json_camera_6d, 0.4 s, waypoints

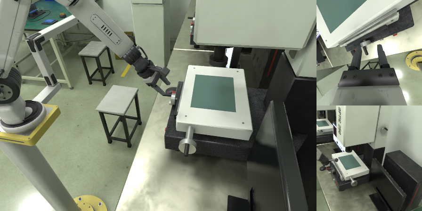R 24 -71 813, 62 55 56, -42 84 -34, 37. Camera 755, -4 -75 -66
{"arm": {"position": [0.024, -0.071, 0.813], "rotation": [0.658, 0.023, -0.753, -0.424, 0.837, -0.345], "gripper": 0.037}}

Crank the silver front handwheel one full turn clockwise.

{"arm": {"position": [0.026, -0.068, 0.901], "rotation": [0.743, -0.275, -0.611, -0.222, 0.760, -0.611], "gripper": 0.037}}
